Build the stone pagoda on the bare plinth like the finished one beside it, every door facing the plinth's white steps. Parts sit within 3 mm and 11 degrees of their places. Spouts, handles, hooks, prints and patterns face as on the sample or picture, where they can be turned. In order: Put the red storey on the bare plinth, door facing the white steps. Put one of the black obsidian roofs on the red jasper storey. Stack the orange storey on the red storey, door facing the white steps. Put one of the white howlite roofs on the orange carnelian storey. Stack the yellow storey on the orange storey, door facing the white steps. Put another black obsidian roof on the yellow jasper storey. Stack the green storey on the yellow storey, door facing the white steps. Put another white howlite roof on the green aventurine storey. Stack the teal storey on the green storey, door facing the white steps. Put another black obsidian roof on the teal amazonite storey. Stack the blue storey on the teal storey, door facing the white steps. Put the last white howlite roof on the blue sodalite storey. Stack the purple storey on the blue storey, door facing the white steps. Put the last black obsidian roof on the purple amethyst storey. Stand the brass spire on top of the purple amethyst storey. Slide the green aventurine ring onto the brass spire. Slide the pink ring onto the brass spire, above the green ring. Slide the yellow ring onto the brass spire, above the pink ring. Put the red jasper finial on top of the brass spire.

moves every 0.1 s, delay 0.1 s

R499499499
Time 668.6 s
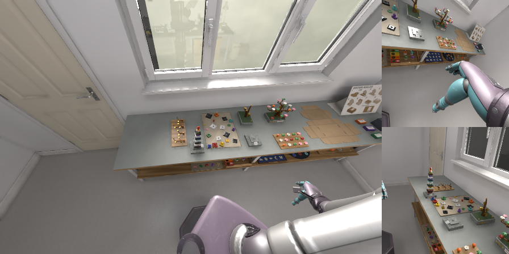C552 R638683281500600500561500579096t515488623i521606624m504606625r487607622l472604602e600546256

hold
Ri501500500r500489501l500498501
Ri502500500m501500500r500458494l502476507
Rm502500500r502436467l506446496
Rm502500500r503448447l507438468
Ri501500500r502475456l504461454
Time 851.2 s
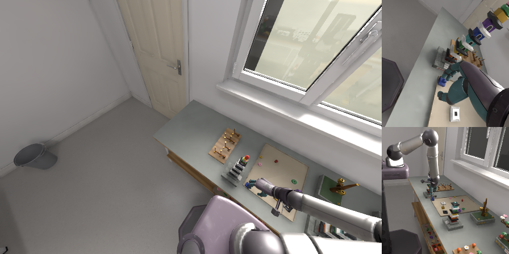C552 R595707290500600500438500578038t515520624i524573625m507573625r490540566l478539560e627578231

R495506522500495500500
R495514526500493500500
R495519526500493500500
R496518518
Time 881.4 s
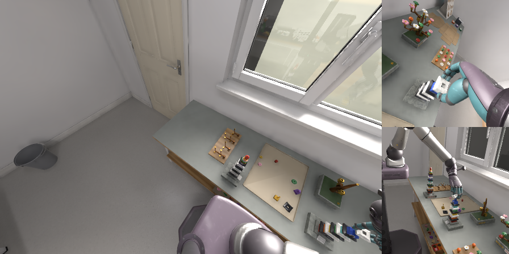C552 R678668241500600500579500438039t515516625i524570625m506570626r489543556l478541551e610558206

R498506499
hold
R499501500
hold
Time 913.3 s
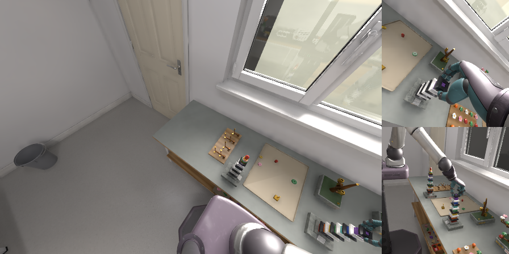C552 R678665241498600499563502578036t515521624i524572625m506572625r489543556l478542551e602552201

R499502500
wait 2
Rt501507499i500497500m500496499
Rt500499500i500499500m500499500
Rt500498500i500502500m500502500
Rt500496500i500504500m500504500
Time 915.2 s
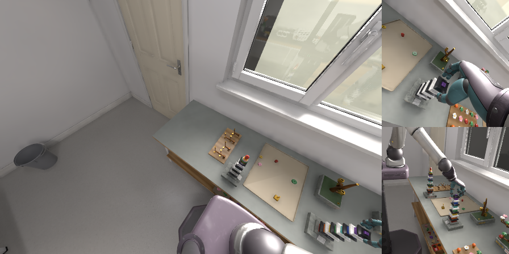C552 R678664241498600499563501578047t515516625i523578626m507578625r490540566l479539560e602552202

R495476504t500505500i500495500m500495500
R489483510t500502500i500498500m500499500
R480498518500501500500t500506499i500496499m500497499r500501498l500501499
R470516527500502500500t500502500i500498500m500499500r500501500l501500500
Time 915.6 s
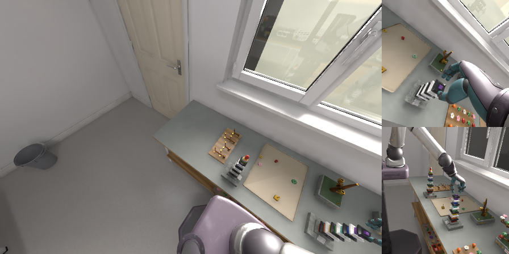C552 R675658244499600499563501578036t515522624i523572625m507573625r490540566l479539559e598547204

R462531534500504500500t500506499i500496499m500496499r500500499l500500499
R455542540500505500500t500499500i500501500m500500501r500500501l500500501
R452549542500506500500
R450552544500506499500
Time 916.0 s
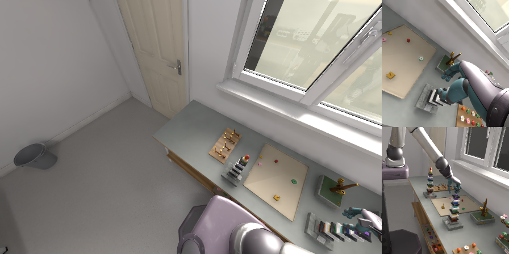C552 R665668254499600499566501575031t515525624i523570625m507571625r490540566l478539559e599548204

R450554544500506499500
R451554543500506499500
R454555541500506499500e541568485
R457554538500505499500e541575491
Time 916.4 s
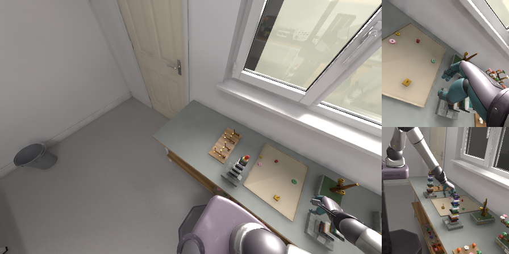C552 R647688270499600500572501570033t515523624i523571625m507572626r490540566l478539560e612566198

R463553533500505499500e537577496
R469549528
R476544521
R483538514
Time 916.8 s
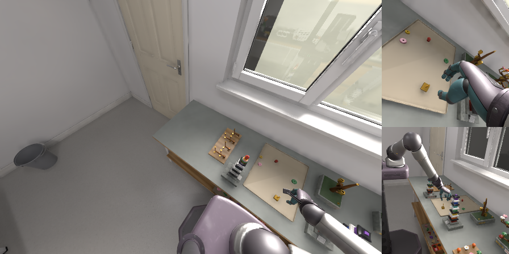C552 R637704280500600500575500567033t515523624i523571625m507572626r490540566l478539560e623589197

R490530508
R495521504
R497513502
hold
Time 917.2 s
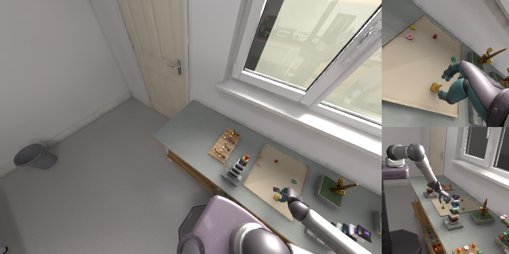C552 R634713282500600500575500567033t515523624i523571625m507572626r490540566l478539560e626599199

hold
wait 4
R500499499e499501496
hold
R500499499
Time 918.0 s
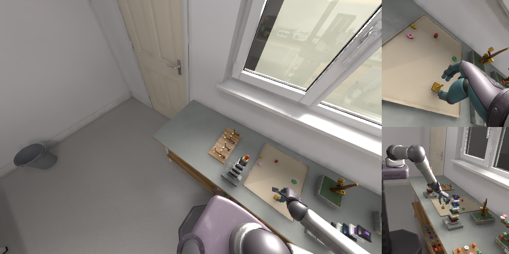C552 R634713282500600500575500567033t515523624i523571625m507572626r490540566l478539560e625600198

hold
hold
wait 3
R499506500500501500500
R499513500
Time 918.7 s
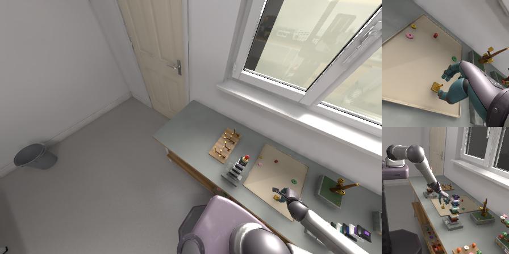C552 R635714282500600500575500566033t515523624i523571625m507572626r490540566l478539560e625600198

R499523501500502500500
R499527501
R499524500e501529498
R500517500t500504500i500496500m500494499e499521497
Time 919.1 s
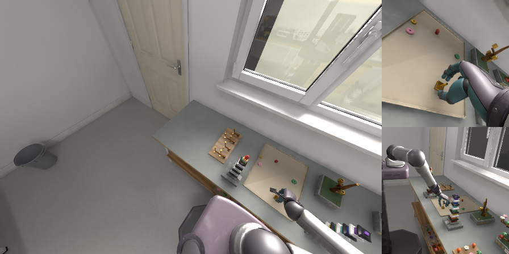C552 R635720282500600500576500565033t515523624i523571625m507572626r490540566l478539560e626606199

R500510499e500512497
R499505500m500495500
R499502500t500499500i500496500m500496500
Ri500496500m500496500
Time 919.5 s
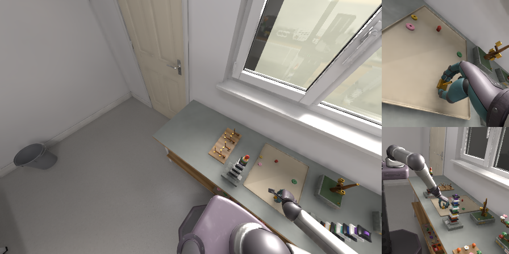C552 R635724282500600500576500565025t515526624i523567625m507566625r490540566l478539560e626611198

Rm500498500
Ri500496500m500501500
Ri500496500
R499499499i500496500
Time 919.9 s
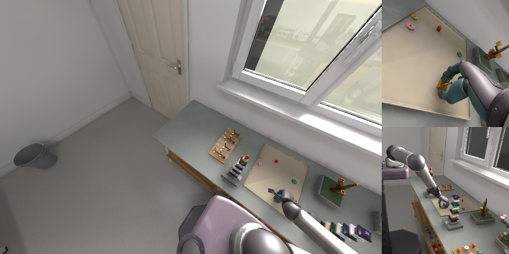C552 R635724282500600500576500565025t515524624i524564626m507565625r490540566l478539560e626611198

R499495499t500503500i500499500m500499500
R499489500t501509499i500497499m500495499r500500498l501500498
R499479500t501515497i499495498m499493498r500500497
R499472501t501516496i499492497m499493497l501500497
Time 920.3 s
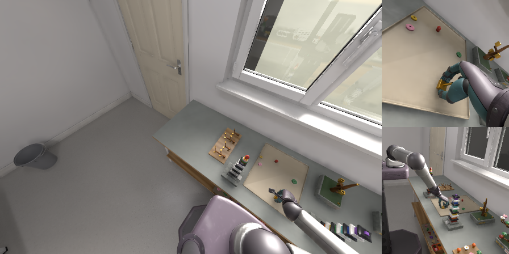C552 R635722282500600500576500565023t515526624i524563626m507564625r490540565l479539559e626610198

R499472500t501516496i498490497m499492497r500500497l501500497e498472499
R499477500r500500497
R499485500r500500497l500500498
Ri499491498r500500497l500500498
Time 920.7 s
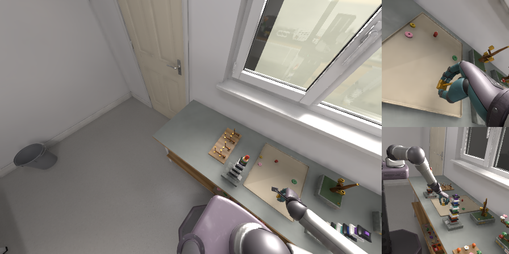C552 R635714282500600500576500565021t515526624i523562625m506562625r490540561l479539556e626601199

R499497500
Rr500501497l500501498
hold
hold
R500494499r499501498l500501498
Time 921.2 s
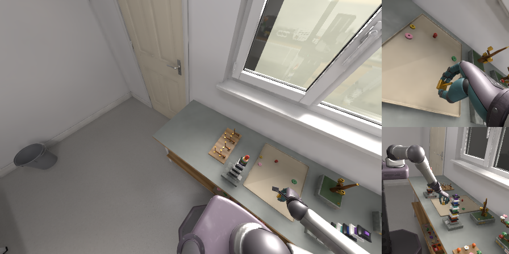C552 R635713282500600500576500565021t515526624i524562626m506562625r491541558l479540553e626600199

R502486497
R507473493
R512461488e486454493
R520449480500498499500r500502499
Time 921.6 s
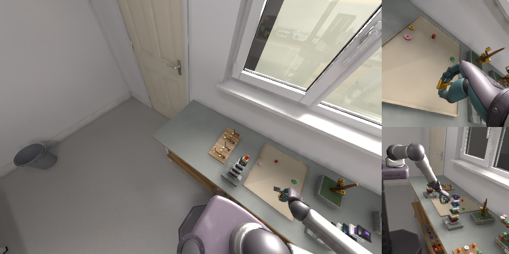C552 R636708281500600500576500565021t515526624i524562626m506562625r490542556l478541551e624592198

R527440474499496499500
R533436468498495498500
R536434466498494498500
R537435465498494498500
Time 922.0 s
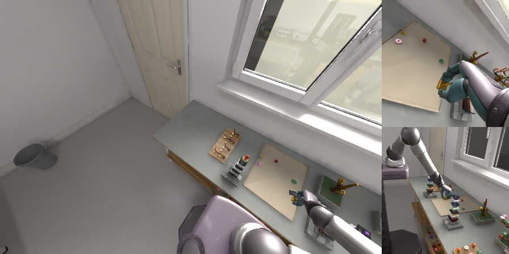C552 R643692274501600499574500568021t515526624i524562626m506562625r490543556l478541551e616573197

R538436464498493498500
R538436464498493498500
R538438464498494498500
R538442464499494498500i499491497m500494498l500501500
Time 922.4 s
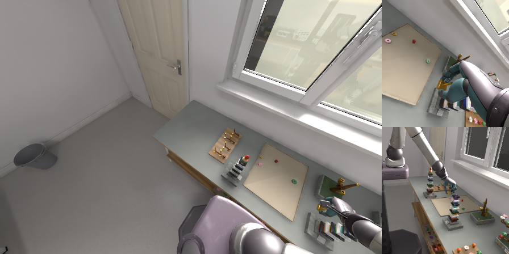C552 R658669261504600496568500573021t515526624i524562626m506562625r490543556l478541551e597546205

R536449465499495498500e477476516
R534460467499496499500e487487510
R532471470e496495506
R527486474e504503499
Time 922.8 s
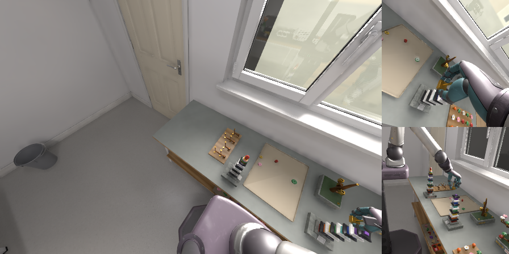C552 R669654249506600495564500577021t515526624i524562626m506563625r490543556l478542551e592540209

R522497478e509508495
R514505485e510509494
R508507491e508508495
Re505504497
